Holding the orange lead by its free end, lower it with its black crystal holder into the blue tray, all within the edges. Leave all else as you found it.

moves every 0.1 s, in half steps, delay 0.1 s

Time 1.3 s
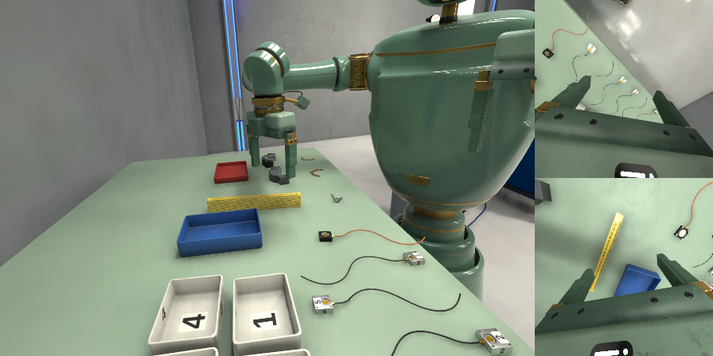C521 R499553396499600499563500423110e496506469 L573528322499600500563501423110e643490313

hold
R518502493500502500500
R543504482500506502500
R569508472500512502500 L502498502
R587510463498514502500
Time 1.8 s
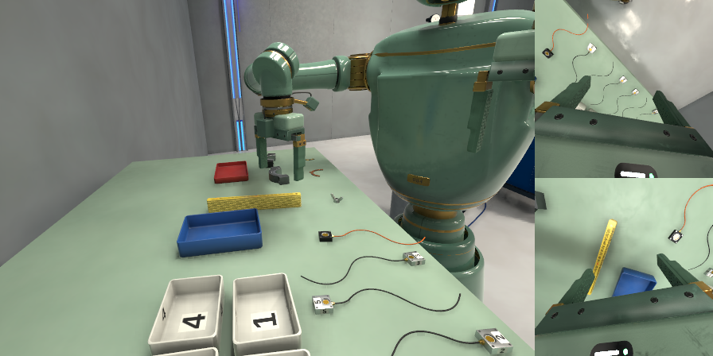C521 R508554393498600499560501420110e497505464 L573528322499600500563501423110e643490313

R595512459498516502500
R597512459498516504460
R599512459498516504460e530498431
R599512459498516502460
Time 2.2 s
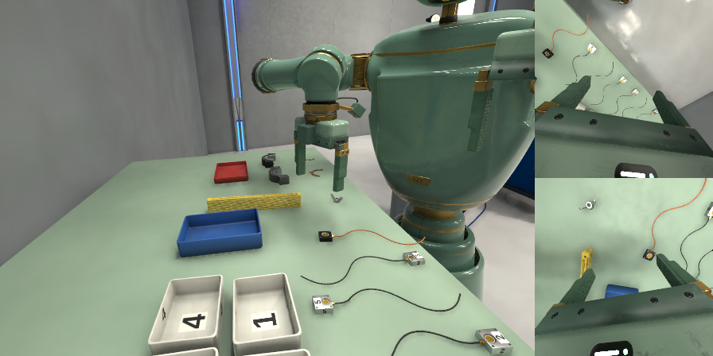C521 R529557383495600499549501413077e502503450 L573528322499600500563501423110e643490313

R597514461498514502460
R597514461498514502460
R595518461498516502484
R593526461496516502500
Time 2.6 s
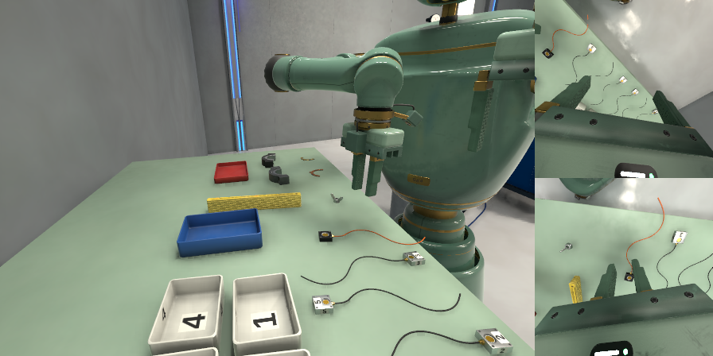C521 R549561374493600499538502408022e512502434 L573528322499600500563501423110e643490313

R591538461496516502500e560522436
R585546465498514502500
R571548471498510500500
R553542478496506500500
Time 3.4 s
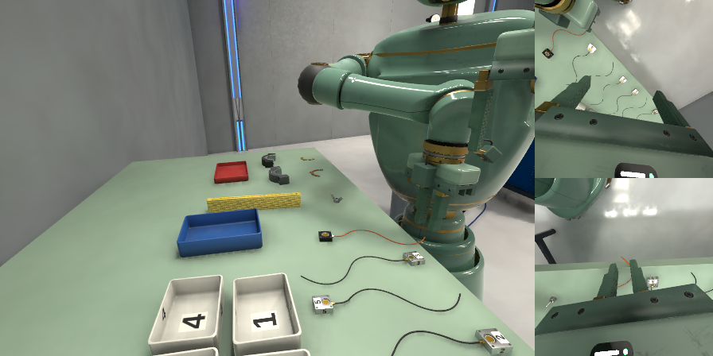C521 R571574364491600498527500404022e528509419 L573528322499600500563501423110e643490313

R500502502
R502518504500496500500
R502532508500490500500
R500534506500490502500
R500528502500494502500
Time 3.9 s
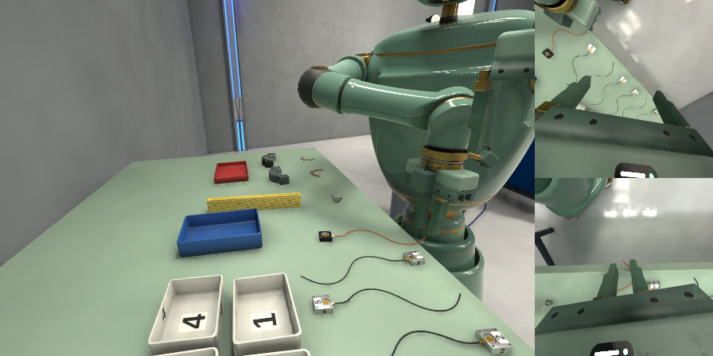C521 R572579365492600497532500405022e528513419 L573528322499600500563501423110e643490313

R500516500
hold
hold
hold
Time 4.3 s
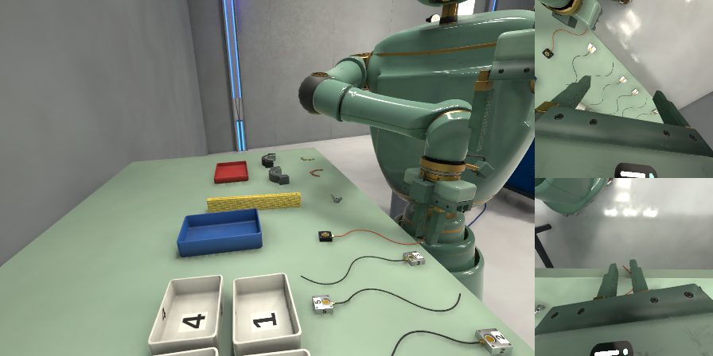C521 R572582365491600497533500406022e529514419 L573528322499600500563501423110e643490313

hold
hold
R502498502
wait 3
R500498500500500500478
hold
hold
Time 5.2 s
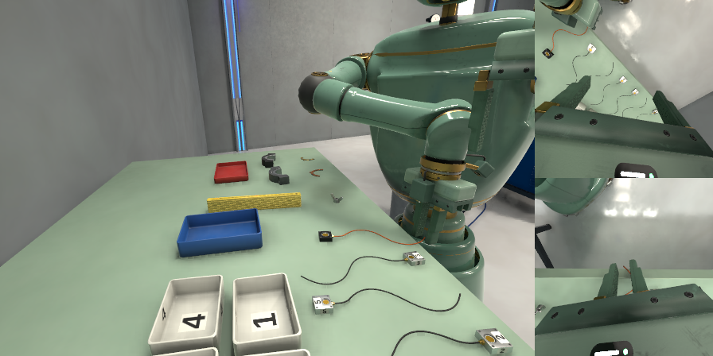C521 R572582365491600497533500406000e529514419 L573528322499600500563501423110e643490313

hold
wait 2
R494474502
R486446502
R466426503498500500500e471458517
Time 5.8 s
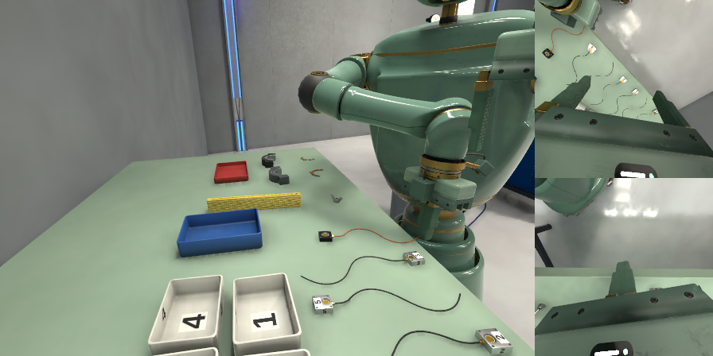C521 R571578365491600497533500406000e527510420 L573528322499600501563501423110e643490313

R446418506496500502500
R430420506496500502500
R422424507496500502500
R418428507494500504500
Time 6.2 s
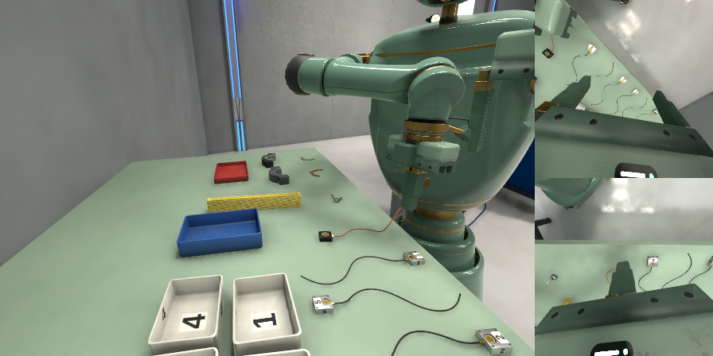C521 R558561367490599494534498406000e518500428 L573528322499600500563501423110e643490313

R416428507494500506500
R412430509494500506500
R412434507494500504500e468478547
R412436507494500506500
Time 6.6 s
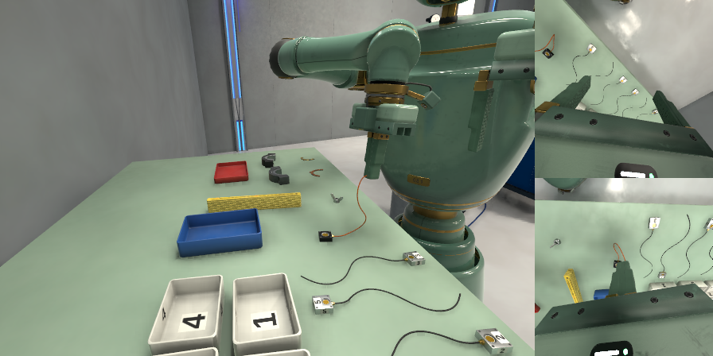C521 R539545368486598489534494406000e510492438 L573528322499600501563501423110e643490313

R420440509494500506500
R440438506494500504500
R464440503494500504500
R486450500494500504500
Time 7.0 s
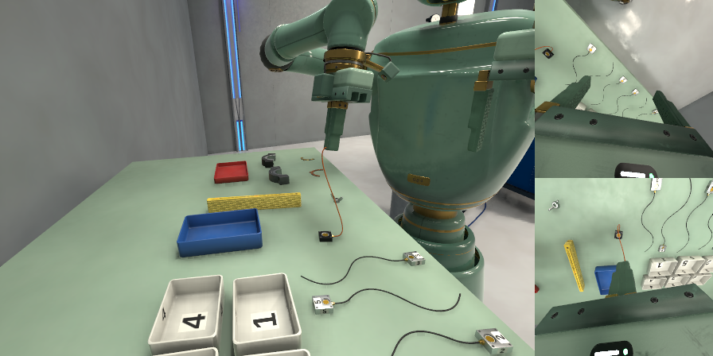C521 R524532370483597484535491407000e507487446 L573528322499600501563501423110e643490313

R494458500
R490454500498500502500
R484446501498500502500
R482440501498500502500e506474506
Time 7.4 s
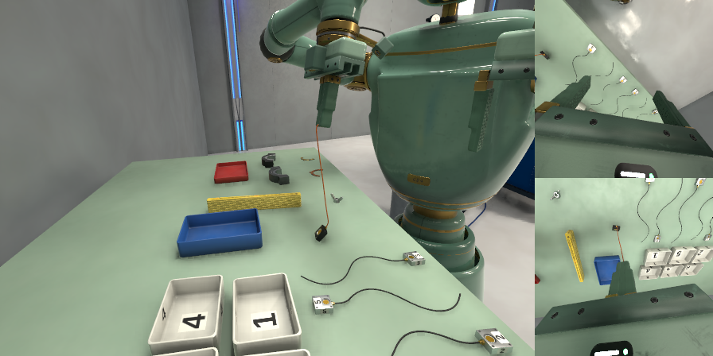C521 R522521370481596481535489407000e508481447 L573528322499600500563501423110e643490313

R482444503498500502500e504482506
R488466502e502488506
hold
hold
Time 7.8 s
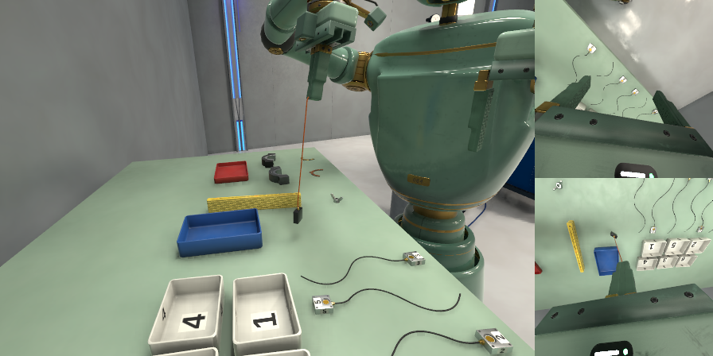C521 R519512370481596480535488407000e508478448 L573528322499600500563501423110e643490313

hold
hold
hold
R496498500498500502500
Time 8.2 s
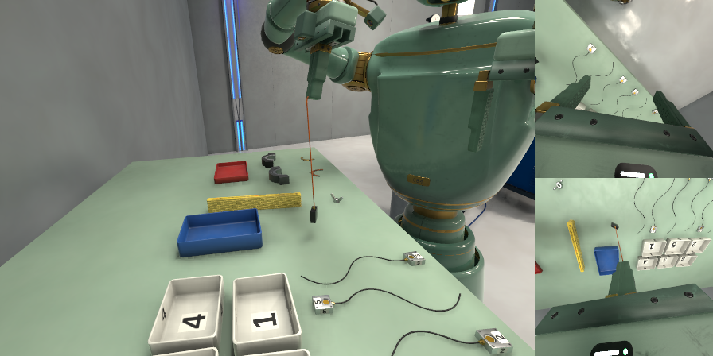C521 R519512370480596480535488407000e508478448 L573528322499600500563501423110e643490313

R490500500
R482500501496498502500
R474500499496498502500
R464500499496498504500
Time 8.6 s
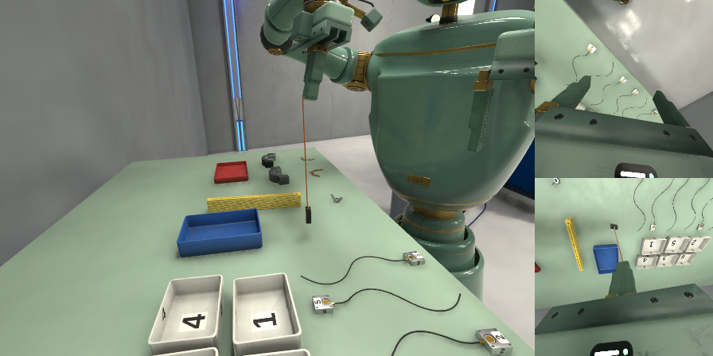C521 R515512370479595478536487408000e507479449 L573528322499600500563501423110e643490313

R454500500494498504500
R444500500494500504500
R434498500496500504500
R424500499496498504500
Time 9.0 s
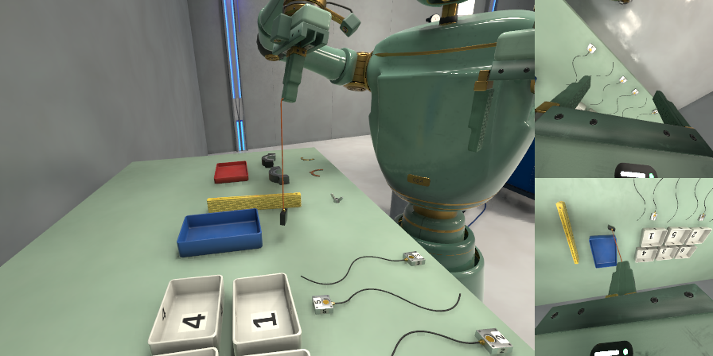C521 R504512370477594475537485408000e505483452 L573528322499600500563501423110e643490313

R418500499494498504500
R414500499494500504500
R414500499494500504500
R418500499496500506500
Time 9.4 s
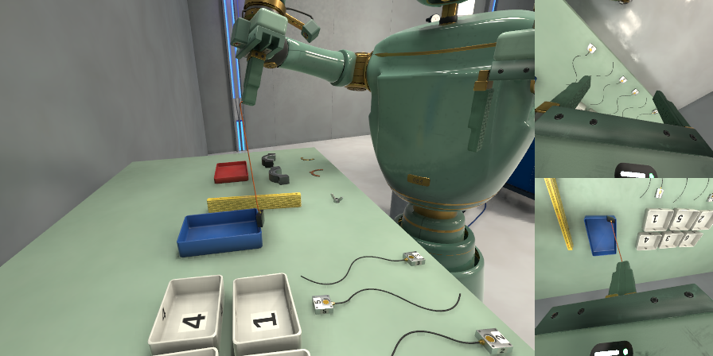C521 R486513369475592471538482409000e503488453 L573528322499600500563501423110e643490313

R426500499496500506500
R434500498494498506500
R444502498494498504500
R456514500494500504500
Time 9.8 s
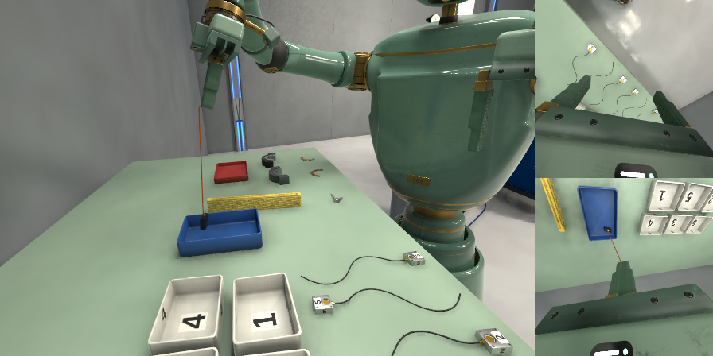C521 R470513369472591468540481410000e503490451 L573528322499600500563501423110e643490313

R464532499494500506500
R474548499
R484554501496498504500
R498546502
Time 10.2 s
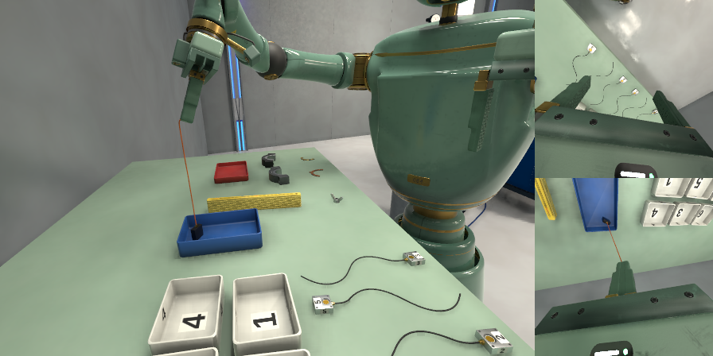C521 R463521369470589466541479411000e501497453 L573528322499600500563501423110e643490313

R516534503
R548520506
R576512511
R597512515
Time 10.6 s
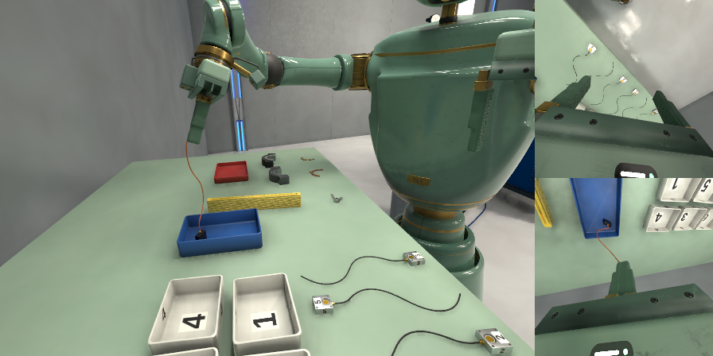C521 R469528369469588464542479412000e499500458 L573528322499600501563501423110e643490313

R605514514
R597520513
R575528513502500498500
R527548521506500496500
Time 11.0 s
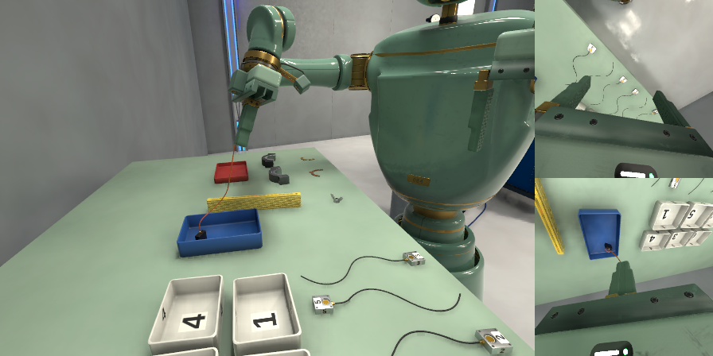C521 R490532372469588464542479412000e498501462 L573528322499600501563501423110e643490313

R481566527510500494500
R449572528510500492500
R433566524510500492500 L500500500
R425560519510500492500
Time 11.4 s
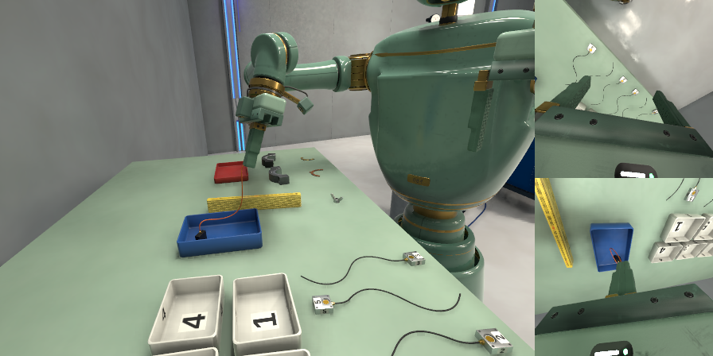C521 R484546377473592470541482410000e497509465 L573528322499600500563501423110e643490313

R420556515510502494500
R424560509510502494500
R434566500510500494500
R450572494510500496500
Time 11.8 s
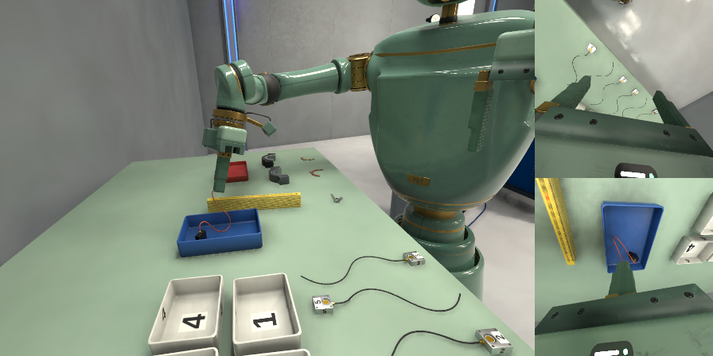C521 R467560380479595477539487409000e499515460 L573528322499600500563501423110e643490313

R464574491508500496500
R478560493506500498500
R488542496504500500500
R496520498
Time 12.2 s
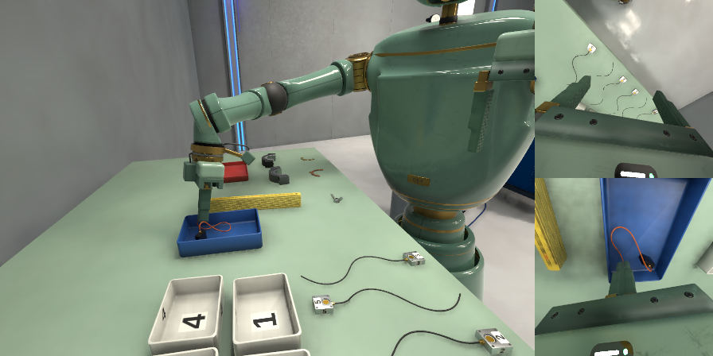C521 R460574378483597483539491408000e503520452 L573528322499600500563501423110e643490313

hold
hold
R502498500500500500500
hold
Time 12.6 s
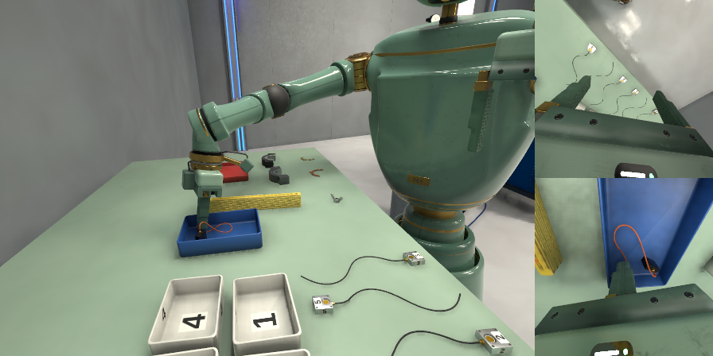C521 R460576378482597484539491408000e503520451 L573528322499600500563501423110e643490313

hold
hold
hold
R500498500
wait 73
R510478502
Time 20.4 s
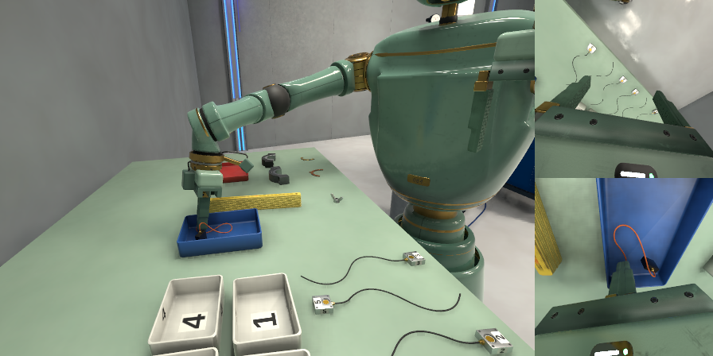C521 R460576378482597484539491408000e503520451 L573528322499600500563501423110e643490313

R522456501
R538440497
R556436492
R574442487
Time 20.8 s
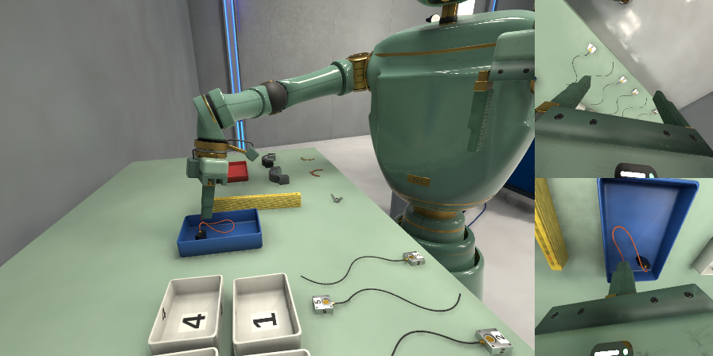C521 R466566377482597483539491408000e501516455 L573528322499600500563501423110e643490313

R586452485
R595458483
R595460483
R596458485
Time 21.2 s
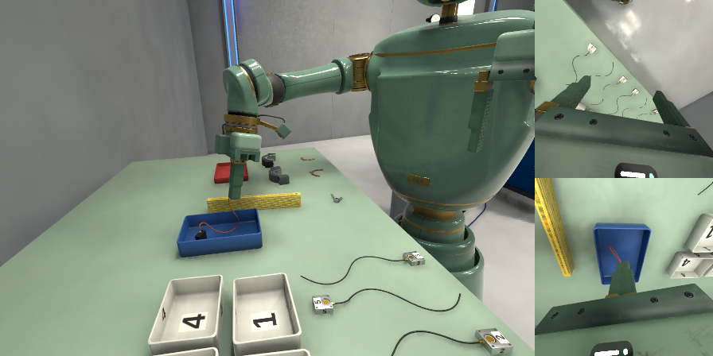C521 R485556374482597483539491408000e500511454 L573528322499600501563501423110e643490313

R594456489
R580460493
R568464498
R552472500
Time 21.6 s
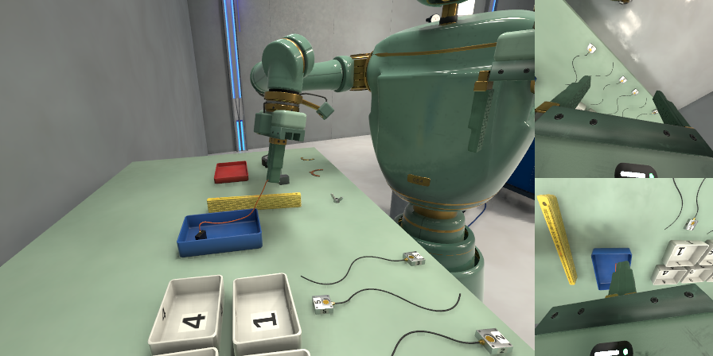C521 R503548372482597483539491408000e501504451 L573528322499600500563501423110e643490313

R534478503
R516488503
R506496502
hold
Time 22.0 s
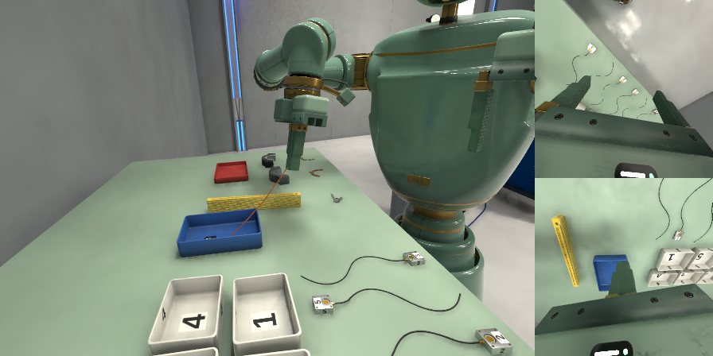C521 R509544372482597484539492408000e502501451 L573528322499600500563501423110e643490313

hold
hold
R476502505
R448504512
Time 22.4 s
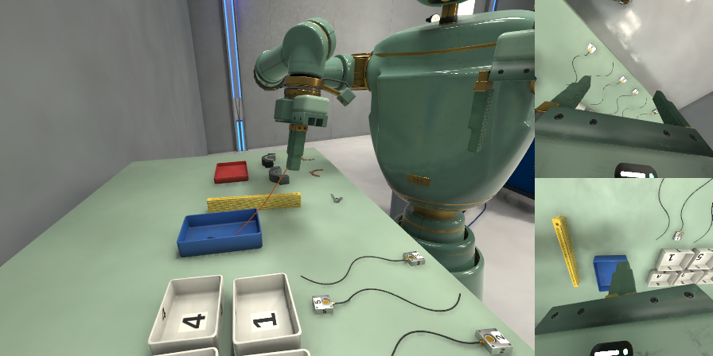C521 R509544372482597484539492408000e501502451 L573528322499600500563501423110e643490313

R425506517
R411510519
R407520519
R407530517
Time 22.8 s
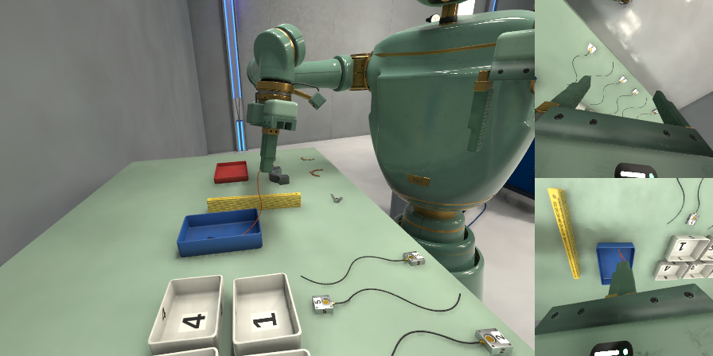C521 R491546376483597484539492408000e499506456 L573528322499600500563501423110e643490313

R407540517
R412548513
R420558507
R428568501
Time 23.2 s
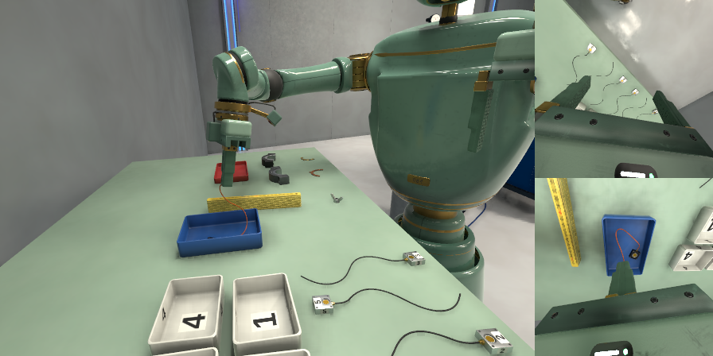C521 R471556379483597484539492408000e500512456 L573528322499600500563501423110e643490313

R442574494
R460574491
R478562493
R490544496
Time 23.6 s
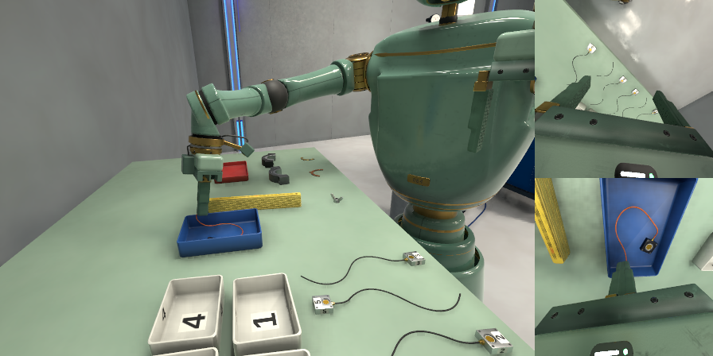C521 R459572378483597484539492408000e503519450 L573528322499600500563501423110e643490313

R496522498
R500506498
hold
hold
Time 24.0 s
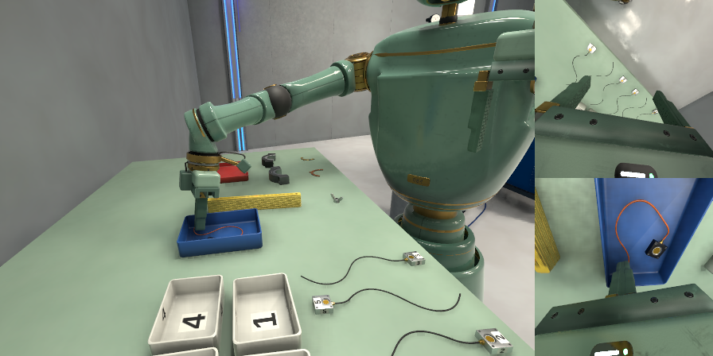C521 R458576377483597484539491408000e504521449 L573528322499600500563501423110e643490313

hold
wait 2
R500498500500500500514
hold
hold
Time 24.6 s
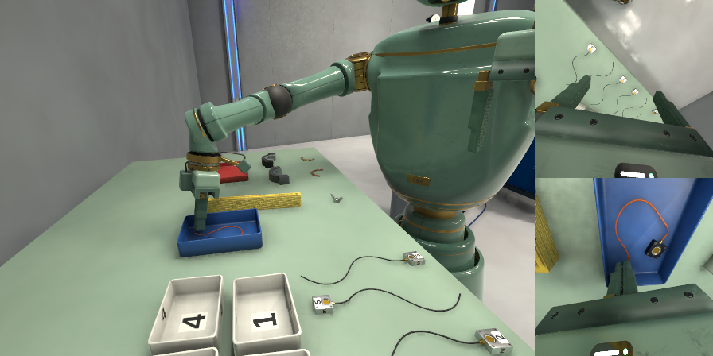C521 R458576377483597484539491408014e504520449 L573528322499600500563501423110e643490313

hold
R502496502
R502472504
R504442506
R510416510
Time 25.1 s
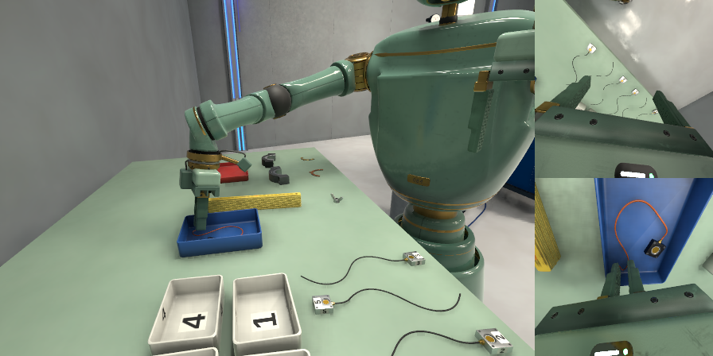C521 R459572377482597484539491408014e503518451 L573528322499600501563501423110e643490313

R514402513500500500536e481452525
R517406515e485450525
R517422515
R510452510
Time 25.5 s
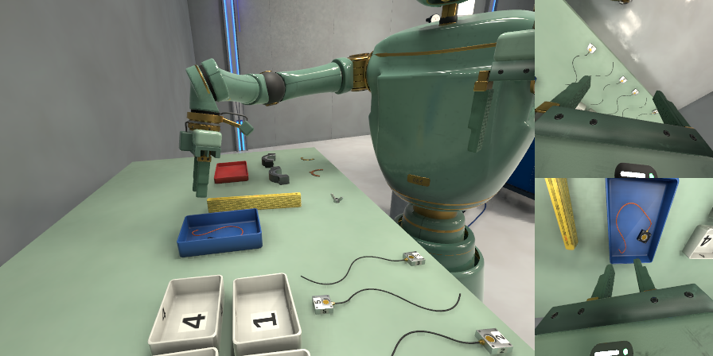C521 R462552380482597483539491408050e500509456 L573528322499600501563501423110e643490313

R504484506
hold
hold
hold
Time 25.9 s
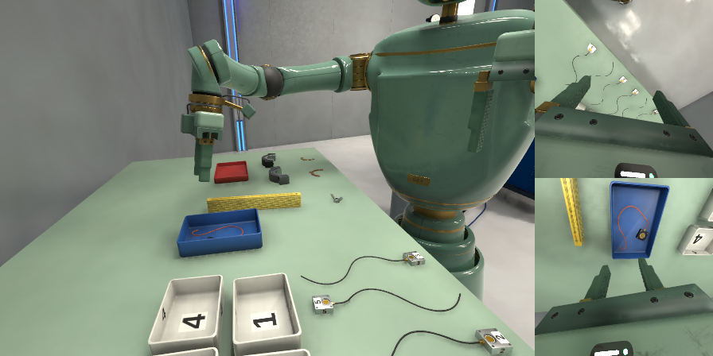C521 R463549381482597483539491408050e499508457 L573528322499600501563501423110e643490313

hold
hold
hold
hold
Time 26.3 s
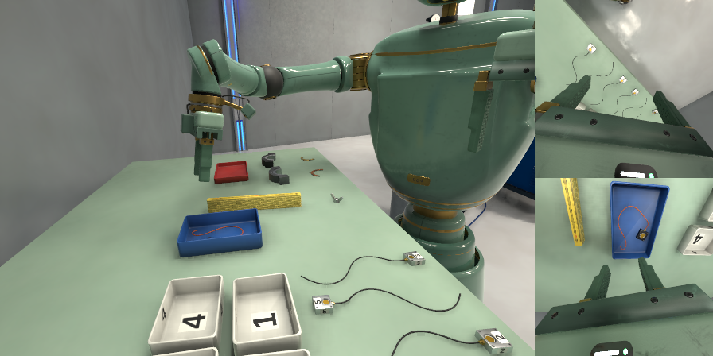C521 R463549381482597484539491408050e499508457 L573528322499600500563501423110e643490313

hold
hold
hold
hold
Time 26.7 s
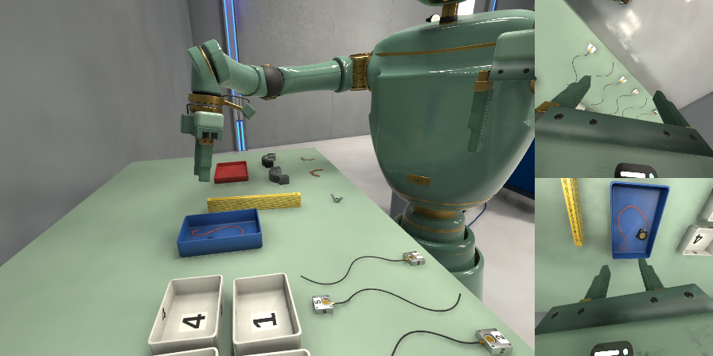C521 R463549381482597484539491408050e499508457 L573528322499600500563501423110e643490313

done
